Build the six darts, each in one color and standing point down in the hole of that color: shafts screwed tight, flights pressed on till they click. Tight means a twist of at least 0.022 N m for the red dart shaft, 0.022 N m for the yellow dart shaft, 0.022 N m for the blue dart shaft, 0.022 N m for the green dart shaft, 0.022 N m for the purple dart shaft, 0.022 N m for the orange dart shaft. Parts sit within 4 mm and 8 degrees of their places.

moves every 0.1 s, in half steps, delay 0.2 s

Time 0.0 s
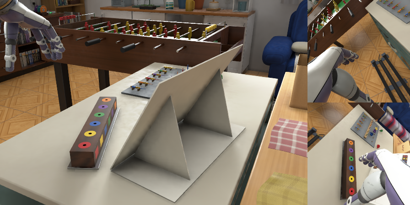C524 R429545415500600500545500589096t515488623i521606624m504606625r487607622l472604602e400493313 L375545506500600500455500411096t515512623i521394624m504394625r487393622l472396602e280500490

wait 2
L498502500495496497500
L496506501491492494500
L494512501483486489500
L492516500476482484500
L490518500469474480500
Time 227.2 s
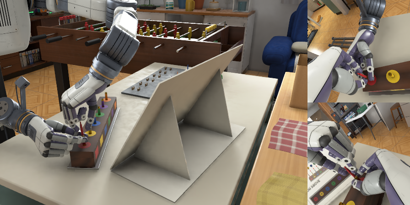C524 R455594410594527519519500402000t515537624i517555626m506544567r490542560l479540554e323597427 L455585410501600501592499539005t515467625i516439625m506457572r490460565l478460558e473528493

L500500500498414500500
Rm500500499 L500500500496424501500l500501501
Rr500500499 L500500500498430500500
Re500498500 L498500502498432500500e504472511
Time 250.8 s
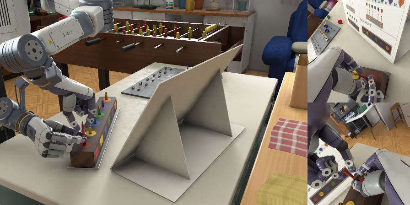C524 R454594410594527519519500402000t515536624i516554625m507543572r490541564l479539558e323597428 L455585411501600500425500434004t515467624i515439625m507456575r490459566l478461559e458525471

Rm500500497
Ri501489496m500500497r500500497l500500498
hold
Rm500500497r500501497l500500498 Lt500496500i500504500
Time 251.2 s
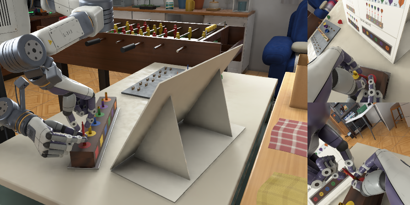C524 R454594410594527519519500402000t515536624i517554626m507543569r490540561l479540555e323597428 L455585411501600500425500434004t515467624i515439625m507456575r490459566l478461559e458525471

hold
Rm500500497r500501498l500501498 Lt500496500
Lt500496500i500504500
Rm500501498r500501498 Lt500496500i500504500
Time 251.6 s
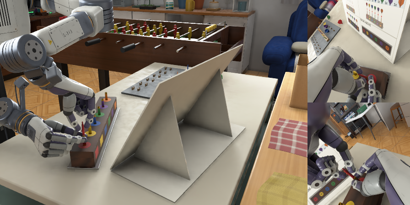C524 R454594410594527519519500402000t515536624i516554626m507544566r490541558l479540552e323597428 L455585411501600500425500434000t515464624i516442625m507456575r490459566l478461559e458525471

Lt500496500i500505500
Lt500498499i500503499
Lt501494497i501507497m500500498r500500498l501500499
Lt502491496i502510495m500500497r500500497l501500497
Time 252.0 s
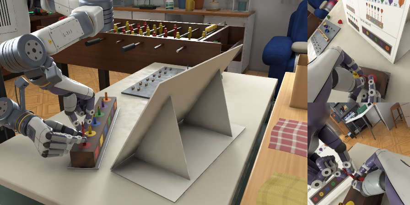C524 R454594410594527519519500402000t515536624i516554626m507544563r490542556l478541551e323597428 L455585411501600500425500434000t515462625i516444626m507456575r490459566l478461559e458525471

hold
Lt501490497i501509497m500500497r500500497
Lt500492498i501508498m500500497r500500497l500500498
L500498500500512500500t501495499i501505499m500500497l500500498e507486507
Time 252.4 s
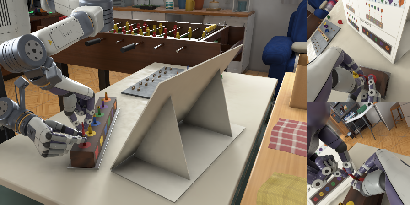C524 R454594410594527519519500402000t515536624i516554626m507545563r490542556l478541551e323597428 L455585411501600500425500434000t515461624i516446625m507456572r490460563l479461557e458525471

L502498500500554500500t501497499i501504499m500500497r500500497l500500498e524456517
L502500502500594500500m500500497r499499498l500499498
R500500502 L500500502500614500500t500496499l500499499e553450557
L500500502500616500500t500494498i501505498
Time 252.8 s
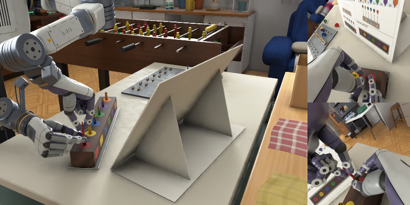C524 R454594409594527519519500402000t515536624i516554626m507545563r490542556l478541551e323597428 L455585410501600500416500446000t515461624i516445626m507456569r491460560l479460555e460521473

L502500500502616500500i501506498
L502500500502616500500t500493497i501507497m500499499r500499499l500500499
L500500500500616500500t500492498i501508497m500499498r500499498l500499498
L500500500500616502500t501491497i501509496m500500497e541482588
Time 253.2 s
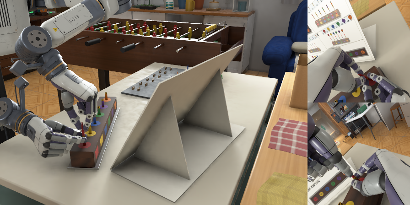C524 R454594410594527519519500402000t515537624i516554626m507545563r490542556l478541551e323598427 L456585410501600500403501525000t515461624i517445625m507456567r490459559l478459554e471513486

L500498500500610502500i501509497m500500497r500499498
L500500498500602502500l500500499e520476557
L500500498498584502500
L502500498498568502500
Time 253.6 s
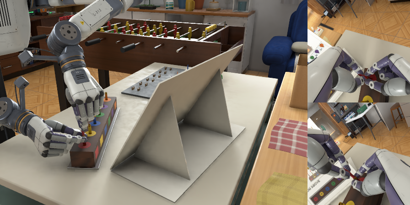C524 R454594410594527519519500402000t515536624i516554626m507545563r490542556l478541551e323597428 L456585411501600501452500588000t515461624i516445625m507456564r490458557l478459552e479509502

L502500498500560502500
L502500498500556500500
L502500498500556500500
L500500498500558500500e506558511
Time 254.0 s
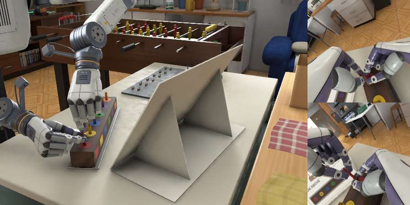C524 R454594410594527519519500402000t515536624i516554626m507545563r490542556l478541551e323597428 L456585410501600501503499600000t515460624i516445625m507455563r490457556l478459551e480505507

L500500500500560502500e504584511
L500500500500562502500e498588498
L500500500500574500500e486590480
L498500500500592500500
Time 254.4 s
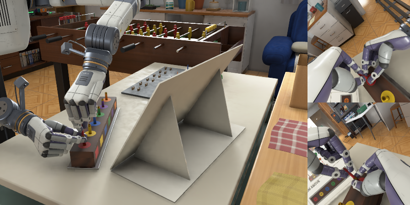C524 R454594410594527519519500402000t515536624i516554626m507545563r490542556l478541551e323597428 L456585410501600500542499591000t515461624i516445625m507455563r490457556l478459551e481515508

L498500500500606500500
L498500498500614500500
L498500498502616500500e440494390
L498500498502616498500e431478384
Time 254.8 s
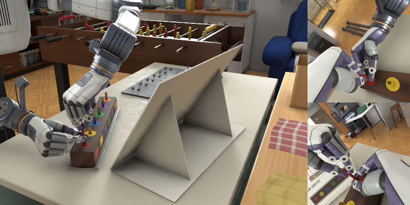C524 R454594410594527519519500402000t515536624i516554626m507545563r490542556l478541551e323597428 L456585410500600500587500549000t515461624i516445625m507455563r490457556l478459551e476529500

L500498500502590498500
L500498500502542498500
L502498502502512498500
Ri502491497r500501499l500501500
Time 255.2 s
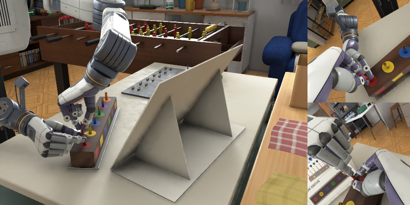C524 R454594410594527519519500402000t515536624i516554626m507545563r490542556l478541551e323597428 L455585410499600499597500476000t515461624i516445625m507455563r490457556l478459551e464527479

Lr500499499
Lt500496499i501504499
Lt500501500i500499500r500501500
Lt500503500i500498500r500501501
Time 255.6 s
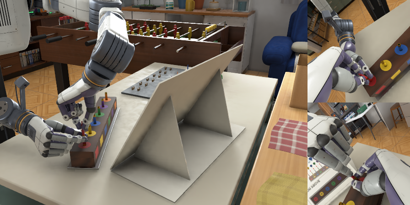C524 R454594410594527519519500402000t515536624i517554626m507545563r490543556l478542551e323597428 L455585410500600500596500471000t515461624i516445625m507455563r490457556l478459551e463527477

Lt500504500i499496500
hold
Lm500500501r500500501l500500501
Lt500501500i500498500m500500504r500500503l500500503
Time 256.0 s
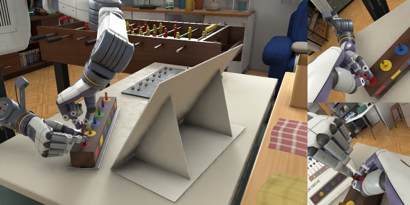C524 R454594410594527519519500402000t515536624i517554626m507545563r490543556l478542551e323597428 L455585410500600500596500471000t515464624i516443625m507455563r490458557l478459551e463527477

Lt500501500m500501504r500501504l501501503
L502502500500472500500m500501508r500501503l501502505e520498528
L502502500500426500500t500501500r500502504l501501503
Rt502512496 L504500501500394500500m499499504r500502504l500500503e568504602
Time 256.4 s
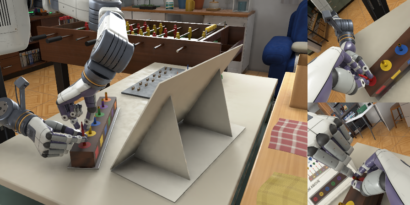C524 R454594410594527519519500402000t515536624i517554626m507545563r490543556l478542551e323597428 L455585410500600500596500471003t515465624i516440626m507456566r490458559l478459554e463527477

L503500504498382500500m499500502l500500502
L502498502498388500500m500500502r500500502
L500498500496398501500m500500502r500500502l500500501e539480590
L500498498496406501500m500500502l501500501e529450563
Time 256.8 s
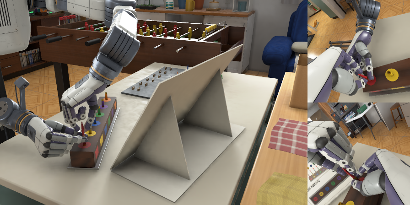C524 R454594410594527519519500402000t516537624i517554626m507545563r490543556l478542551e323597428 L456585410502600501594498534004t515466624i516440626m506456572r490460564l478460557e474527494

L500498500498418500500r500500501
L500500502498428500500
L500498502498434500500l500501501
L498500502498434502500e504470509
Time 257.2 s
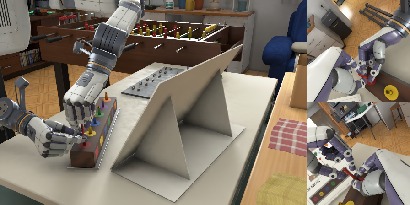C524 R454594410594527519519500402000t516537624i517554626m507545563r490543556l478542551e323597427 L456585410501600501553499585003t515466624i516440626m506456574r490460566l479460559e480519508

L498500500498436502500e503496504
L498502500500434500500
L502500500500430500500
L500498498500416500500
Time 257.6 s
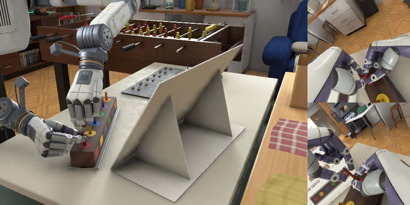C524 R454594410594527519519500402000t516537624i517554626m507545563r490543556l478542551e323597428 L455585410500600500509500600003t515466624i516440626m506456574r490460566l479461560e481513510

L500500498500402498500
L500498498500392498500e476522433
L500500500500386498500
L500500500500382498500e457518409
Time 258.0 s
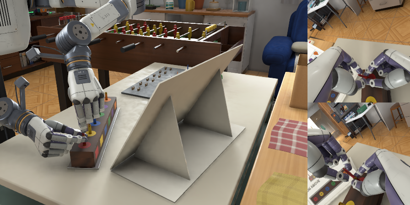C524 R454594410594527519519500402000t516537624i517554626m507545563r490543556l478542551e323597428 L456585411500600500461500592003t515466624i516440626m506456574r490460566l479461560e480517505

L498502500500384500500
L498500500500382500500
L496502503502380502500e439516415
L496502501504384501500e438480417
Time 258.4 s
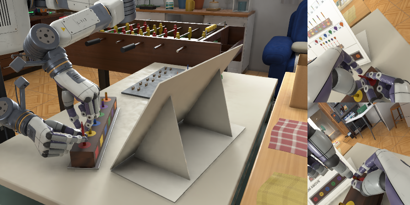C524 R454594410594527519519500402000t516537624i517554626m507545563r490543556l478542551e323597428 L456585410500600499403501526003t515466624i516440626m506456574r490460566l479461560e472522489

L498498500502386500500
L498498500502420500500
L498502502502466502500
hold
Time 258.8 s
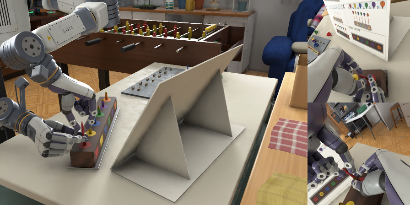C524 R454594410594527519519500402000t516537624i517554626m507545563r490543556l478542551e323597428 L456585410501600499416500446003t515466624i516440626m506456574r490460566l479461560e461523473

hold
L498500500500500500500t500498500i500504500
Lt500496500i500505500
L500500500i500505500
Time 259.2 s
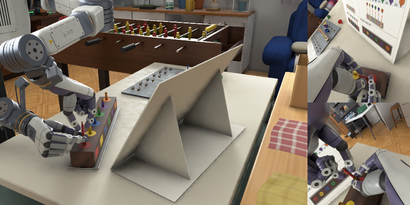C524 R454594410594527519519500402000t516537624i517554626m507545563r490543556l478542551e323597428 L455585411500600500425500434003t515466624i516440626m506456574r490460566l479461560e458525471

Lt500497500i501506500
Lt500497501i501505500
Lt500499500i501503499
Lt501494498i501506497m500500498r500499499l500499499
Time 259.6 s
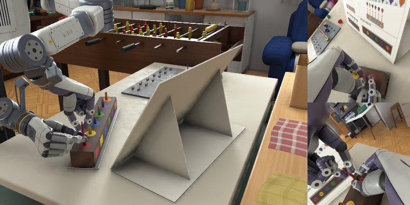C524 R454594410594527519519500402000t516537624i517554626m507545563r490543556l478542551e323597428 L455585411500600500425500434000t515463624i516444626m506456574r490460566l479461560e458525471

Lt501490496i501509496m500500497r500500497l501500497
Lt501488496i501507497l501499497
Lt501488496i501505497m500500497r500500497
L500500500500502500500t501492497i500501498m500500497r500500497l501499497
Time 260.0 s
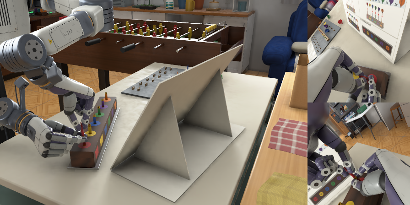C524 R454594410594527519519500402000t516537624i517554626m507545563r490543556l478542551e323597428 L455585411500600500425500434000t515464625i517449625m506456573r490460565l479461559e458525471

L502500498500538500500t501495498i500499499m500500497r500500497e517468513
L502500498500582500500m500500497r500499497l500500498e534444528
L502498502500610500500t501496499i501503499l499499499
L501498504500616500500t501495499i501505499
